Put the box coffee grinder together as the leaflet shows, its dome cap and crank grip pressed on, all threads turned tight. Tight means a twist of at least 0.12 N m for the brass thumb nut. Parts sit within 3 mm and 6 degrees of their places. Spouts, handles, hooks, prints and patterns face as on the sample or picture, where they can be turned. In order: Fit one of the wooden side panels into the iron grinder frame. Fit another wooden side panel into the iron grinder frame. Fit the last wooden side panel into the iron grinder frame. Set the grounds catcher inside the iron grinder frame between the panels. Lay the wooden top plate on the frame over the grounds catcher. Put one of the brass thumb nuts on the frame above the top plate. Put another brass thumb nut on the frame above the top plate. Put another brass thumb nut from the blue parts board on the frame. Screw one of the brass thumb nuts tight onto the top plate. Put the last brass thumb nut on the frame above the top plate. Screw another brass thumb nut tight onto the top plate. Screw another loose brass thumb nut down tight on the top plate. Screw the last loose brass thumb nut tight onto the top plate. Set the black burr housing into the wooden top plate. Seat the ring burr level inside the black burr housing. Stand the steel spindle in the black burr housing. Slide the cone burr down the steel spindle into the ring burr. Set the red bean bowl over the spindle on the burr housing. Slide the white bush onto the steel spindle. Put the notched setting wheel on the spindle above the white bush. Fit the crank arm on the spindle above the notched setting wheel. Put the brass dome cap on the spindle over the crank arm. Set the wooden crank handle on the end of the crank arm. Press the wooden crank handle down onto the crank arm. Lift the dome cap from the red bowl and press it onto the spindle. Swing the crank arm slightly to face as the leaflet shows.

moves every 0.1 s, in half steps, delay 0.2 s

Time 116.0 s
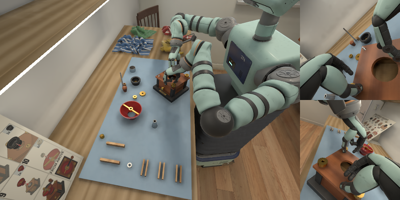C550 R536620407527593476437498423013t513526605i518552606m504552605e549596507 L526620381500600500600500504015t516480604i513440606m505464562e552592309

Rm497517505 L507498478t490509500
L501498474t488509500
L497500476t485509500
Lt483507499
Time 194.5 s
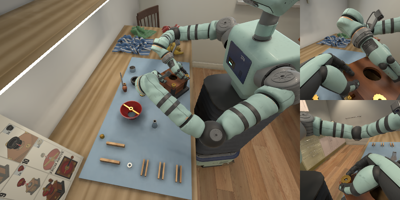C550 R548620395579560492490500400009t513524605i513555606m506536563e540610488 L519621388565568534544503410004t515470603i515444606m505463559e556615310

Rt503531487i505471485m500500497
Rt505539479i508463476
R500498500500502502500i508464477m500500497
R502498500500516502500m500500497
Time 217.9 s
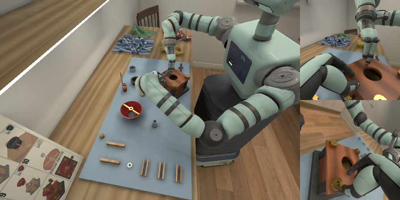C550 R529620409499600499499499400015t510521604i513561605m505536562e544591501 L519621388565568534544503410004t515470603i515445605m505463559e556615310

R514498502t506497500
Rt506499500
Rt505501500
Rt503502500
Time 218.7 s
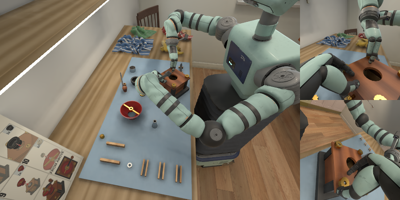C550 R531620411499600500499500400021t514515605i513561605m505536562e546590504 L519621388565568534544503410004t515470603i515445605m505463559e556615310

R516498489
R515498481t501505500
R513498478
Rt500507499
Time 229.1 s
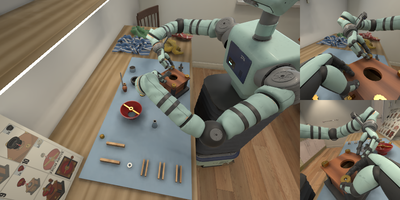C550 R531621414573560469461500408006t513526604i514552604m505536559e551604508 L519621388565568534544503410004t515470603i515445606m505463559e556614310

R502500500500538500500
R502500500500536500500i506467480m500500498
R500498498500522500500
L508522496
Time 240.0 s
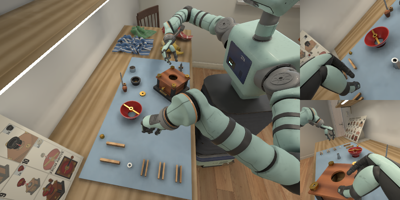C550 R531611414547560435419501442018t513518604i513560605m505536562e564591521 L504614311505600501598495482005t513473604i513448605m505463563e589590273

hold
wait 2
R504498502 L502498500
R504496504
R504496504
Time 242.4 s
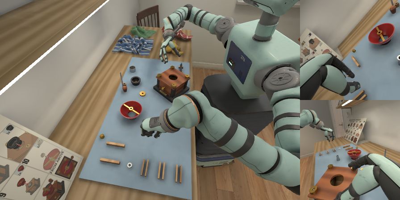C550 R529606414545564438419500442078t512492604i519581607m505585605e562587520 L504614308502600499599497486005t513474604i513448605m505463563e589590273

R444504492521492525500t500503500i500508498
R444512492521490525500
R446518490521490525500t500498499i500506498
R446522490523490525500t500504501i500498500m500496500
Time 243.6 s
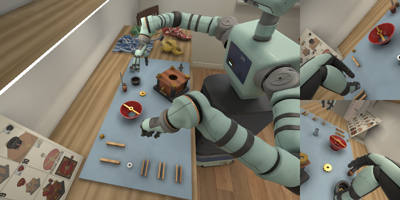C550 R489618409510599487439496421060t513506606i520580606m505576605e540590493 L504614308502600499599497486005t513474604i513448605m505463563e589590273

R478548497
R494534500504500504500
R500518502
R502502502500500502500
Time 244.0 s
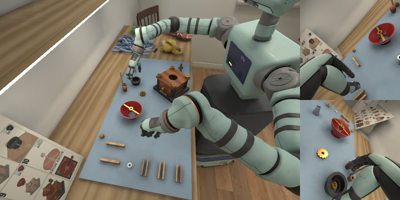C550 R481629408501600499444500417068t512499605i520580605m506580605e537595486 L504614308502600499599497486005t513474604i513448605m505463563e589590273

hold
hold
R504508502
R504518502t500502500i500496500m500497500
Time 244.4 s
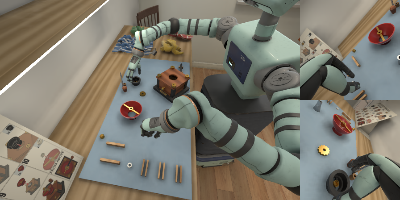C550 R480633408500600500444500417069t512499605i520580605m506580605e537596486 L504614308502600499599497486005t513474604i513448605m505463563e590590273

R504520502t500504500i500494500m500495500
R502516502t500504500i500494500
R502508500t500504500i500494500m500495500
Rt500504500i500494500m500495500
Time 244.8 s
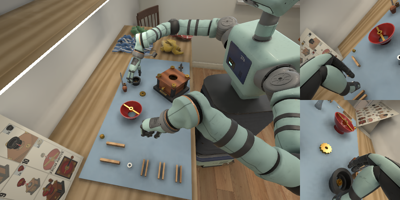C550 R480637408500600500444500417064t513500605i520577605m506578605e537598486 L504614308502600499599497486005t513474604i513448605m505463563e589590273

Rt500504500i500494500m500495500
Rt500504500i500499500m500495500
Rt500499500m500495500
Rt500503500i500498500m500499500
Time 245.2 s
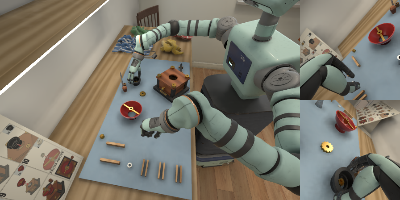C550 R480638408500600500444500417055t513504605i520571605m505573605e537599486 L504614308502600499599497486005t513474604i513448605m505463563e589590273

Rt501511500i500493500m500496499
Rt501520498i499490499m500493498
Rt501522498i499489499m500491498
Rt501522497i499488499m500490498
R502494502m500489498
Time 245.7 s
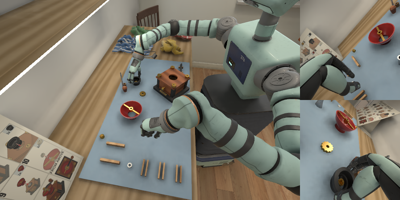C550 R480638408500600500444500417051t513506605i520570605m505570605e537599486 L504614308502600499599497486005t513474604i513448605m505463563e589590273

R504478502
R506460502
R512436498498498500500
R524416495
R542410493500496500500
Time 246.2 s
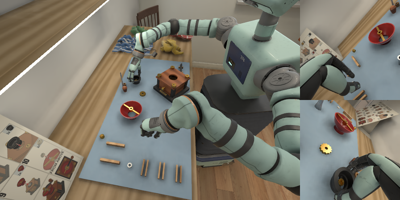C550 R481634408500600500444500417051t512506604i520569605m506569605e537597486 L504614308503600499599497486005t513474604i513448605m505463563e590590273

R560416488500494500500
R577428483500492500500
R589442479500490500500e506456510
R595456479500490498500
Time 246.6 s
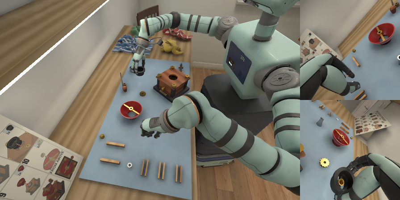C550 R487619406499600500446499416051t512506604i520569605m506569605e537587488 L504614308502600499599497486005t513474604i513448605m505463563e590590273

R599466479500490498500
R603478477500490498500
R603488477500490498500
R591508479500490498500 L502496502
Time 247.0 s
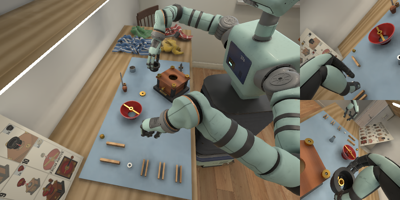C550 R506608402499600500452499412051t512506604i520569605m506569605e539578491 L504614308502600499599497486005t513474604i513448605m505463563e589590273

R575528483500492498500
R548534490
R520530497
R506516502500498500500
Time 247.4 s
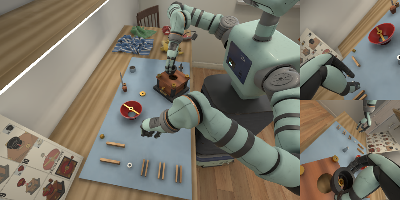C550 R528609396499600500459500409051t512506604i520569605m506569605e539576491 L504614308502600499599497486005t513474604i513448605m505463563e589590273

R504502502
hold
hold
R502496502
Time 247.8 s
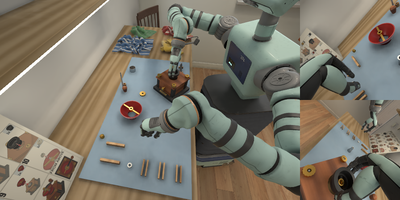C550 R531614395500600500460500409051t513506604i520569605m506569605e539579490 L504614308502600499599497486005t513474604i513448605m505463563e589590273

R500500502498500498500
R500504502496500496500
R502506502
R502506502
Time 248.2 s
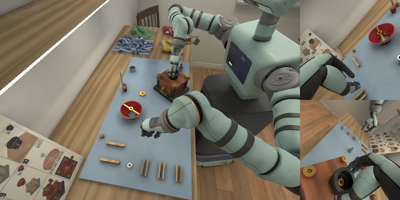C550 R531614395500600500460500409051t513506604i520569605m506569605e539579491 L504614308502600499599497486005t513474604i513448605m505463563e589590273

R502506502
R502506502
R502506502t502522498
R502506502
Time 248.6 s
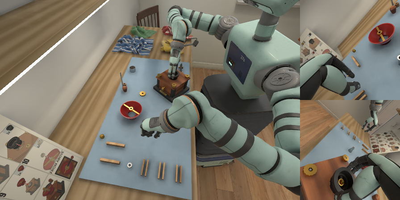C550 R531616395501600498460499409051t513506604i520569605m506569605e539581491 L504614308502600499599497486005t513474604i513448605m505463563e589590273

R504506502
R504506502
R502506502
R502504502
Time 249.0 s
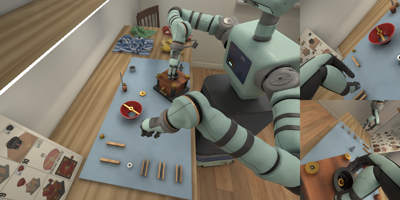C550 R531619395501600498460499409051t513506604i520569605m506569605e539583491 L504614308502600499599497486005t513474604i513448605m505463563e589590273

R502500502
hold
hold
R502500502t501512500i499494500m500495500
Rt500501500i500499500m500499500
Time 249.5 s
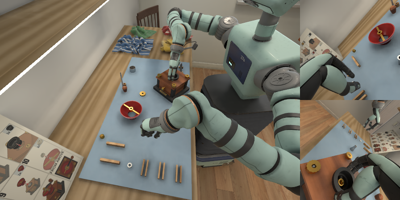C550 R531620395501600498460499409051t513506604i520569605m506569605e539584491 L504614308502600499599497486005t513474604i513448605m505463563e589590273

Rt500499500i500501500m500501500
Rt500499500i500502500m500502500
Rt500499500i500502500m500503500
Rt500498500i500503500m500504500
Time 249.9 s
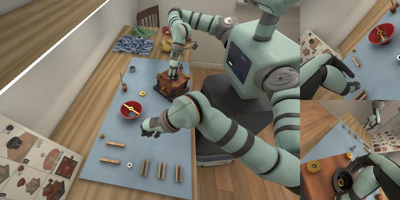C550 R531620395501600498460499409054t513504604i520570605m506569605e539584491 L504614308502600499599497486005t513474604i513448605m505463563e589590273

Rt500496500i500505500m500508500
Rm500508501
Rm500507501
Rm500506501
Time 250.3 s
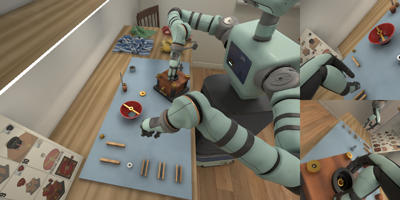C550 R531620395501600498460499409058t513502604i520573605m505573605e539584491 L504614308502600499599497486005t513474604i513448605m505463563e589590273

R502488502i500503500m500507500
R500470500t500501500m500507500
R490452508500502500500t500505500i500495500m500497500
R473438523500506500500i500496500m500490500
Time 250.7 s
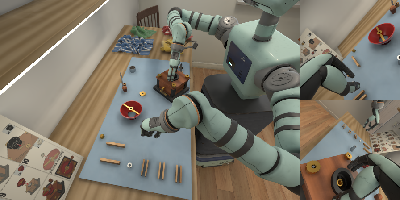C550 R531619395501600498460499409067t513499604i520577605m505581605e539583491 L504614308502600499599497486005t513474604i513448605m505463563e589590273

R453446540500510500500t500505500i500496500m500489500
R430468554500514500500t500505500i500497500m500495500
R418492563500516500500t500502500i500499500m500500499
R414508563502516502500t500508500i500496500m500498500
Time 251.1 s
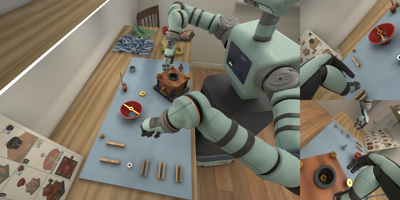C550 R522608401501600498454499411056t513504604i520574605m505573605e541577494 L504614308502600499599498486005t513474604i513448605m505463563e589590273

R416518563502516502500t500501500i500499500m500499500
R418524563500516502500t500507500i499496500m500495500
R418528561500516502500t500498500i500501500m500499500
R420532561502516502500i500501500
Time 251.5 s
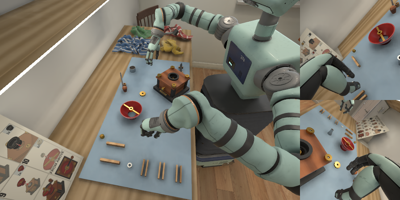C550 R503611415501600499444500417049t513509605i520571605m505571605e545579501 L504614308502600499599497486005t513474604i513448605m505463563e589590273

R422536559502516502500i500501500
R422542557502516502500m500501500
R430550550502514502500
R443558542502512502500
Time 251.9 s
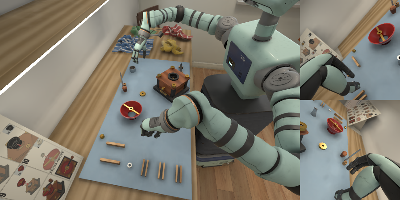C550 R485619428501600499435500424050t513508605i520571605m505570605e546585503 L504614308502600499599497486005t513474604i513448605m505463563e589590273

R463556529500508502500
R480544515500504502500
R494526504
R500510502
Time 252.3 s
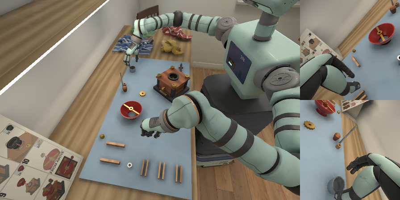C550 R474631437501600499429500430051t513508605i520571606m505571605e545591502 L504614308502600499599497486005t513474604i513448605m505463563e589590273

hold
R504496500
hold
hold
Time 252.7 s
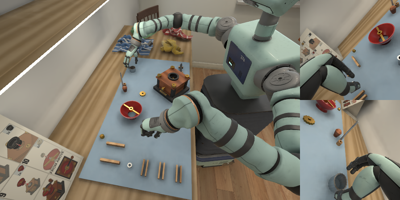C550 R473634437500600500429500430051t513508605i520571606m505571605e545594502 L504614308502600499599497486005t513474604i513448605m505463563e589590273

hold
R502508500
R502518500t500503500i500498500m500497500
R502520500t500505500i500495500m500495500
R504518502
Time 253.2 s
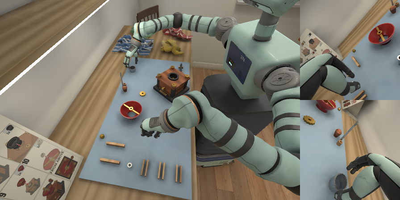C550 R473635437500600500429500430051t513508605i520571606m505571605e545594502 L504614308502600499599497486005t513474604i513448605m505463563e589590273

R504510502t500505500i500495500m500495500
Rt500504500i500495500m500495500
R502498500t500504500i500495500m500495500
Rt500504500i500495500m500495500
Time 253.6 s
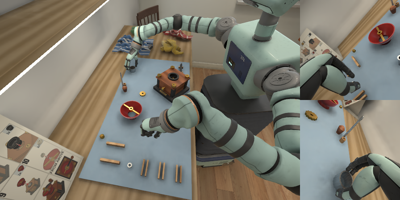C550 R473639437500600500429500430041t513512605i520566606m505566605e545596502 L504614308502600499599497486005t513474604i513448605m505463563e589590273

Rt500499500i500494500m500499500
Rt500503500i500498500m500499500
Rt500510498i500497499m500496499
Rt501517497i499495498m500494498
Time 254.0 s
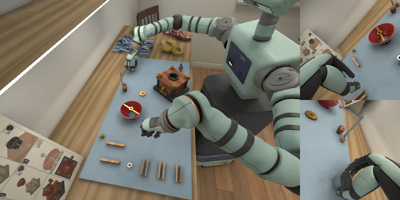C550 R473639437500600500429500430035t513514605i520561606m505562605e545596502 L504614308502600499599497486005t513474604i513448605m505463563e589590273

Rt501512498i499495499m500495499
Rt501512498i499493499m500494498
R502494500t501512498m500493498
R504478500t501513498
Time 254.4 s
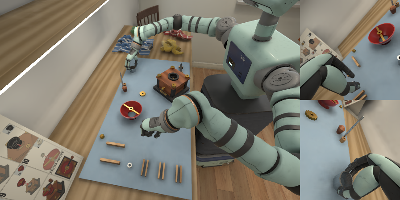C550 R473639437500600500429500430032t513516604i520561605m505561605e545596502 L504614308502600499599497486005t513474604i513448605m505463563e589590273

R508460498
R522440487t501514497
R537426477500498500500t501515497i499492498
R555426464500496500500t502517496m500492498
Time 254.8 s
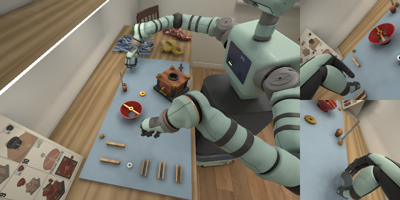C550 R474635436500600500429500430032t513516605i520561606m505561605e545594502 L504614308502600499599497486005t513474604i513448605m505463563e589590273

R566432454500496500500i499491498
R576442447500496500500
R580450445500494500500
R582458443498494498500
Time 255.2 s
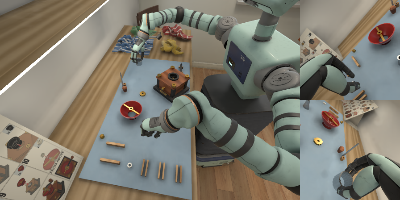C550 R484620429500600500430500428032t513516604i520560605m506561605e546586503 L504614308502600499599497486005t513474604i513448605m505463563e589590273

R586464441498494498500
R588468441500494498500
R588470441500494498500
R588476439500494500500
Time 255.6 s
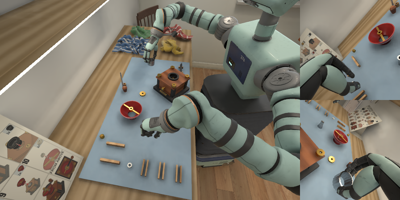C550 R505610414500600500434500425032t513516604i520560605m506561605e545579502 L504614308503600499599497486005t513474604i513448605m505463563e589590273

R586486439500494500500
R580502445
R569516456498496498500
R543526473
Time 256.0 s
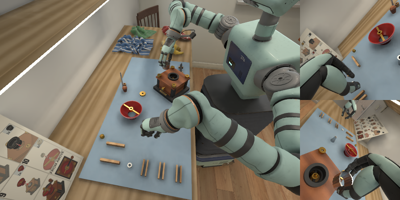C550 R521607403499600500436500423032t513516604i520560605m506561605e542573494 L504614308502600499599497486005t513474604i513448605m505463563e589590273

R520528489
R508516500
hold
R502498502
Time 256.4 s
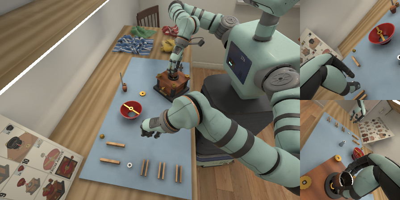C550 R531613395500600500438500422032t513516604i520560605m506561605e539574488 L504614308502600499599497486005t513474604i513448605m505463563e589590273

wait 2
R500500502
R500504504500498502500
R502508504
R502508502
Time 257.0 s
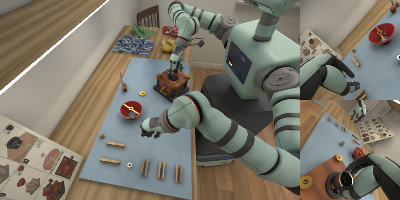C550 R531613395500600499438500422032t513516604i520560605m506561605e539574488 L504614308502600499599497486005t513474604i513448605m505463563e589590273

R502508502
R502508502
R502506502
R502506502
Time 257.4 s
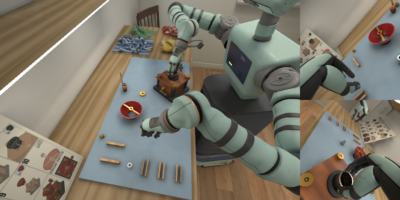C550 R531616396499600500438499421032t513516604i520560605m506561605e538576489 L504614308502600499599497486005t513474604i513448605m505463563e589590273

R502508502
R502508502
hold
hold
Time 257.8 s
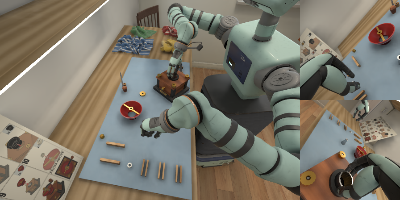C550 R531618396499600500438499421032t513516604i520560605m506561605e538578489 L504614308502600499599497486005t513474604i513448605m505463563e589590273

hold
Lt499504501i499494501
Lt499515502i499482502
Lt499527501i499471500
Lt500532498i500470497
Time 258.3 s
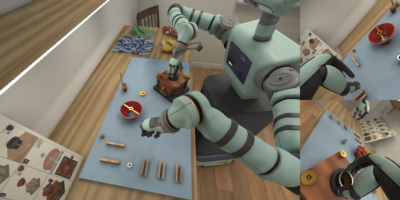C550 R531618396499600500438499421032t513516604i520560605m506561605e538578489 L504614308502600499599497486006t513474605i513447606m505463563e589590273

Lt501524497i501479497
hold
hold
hold
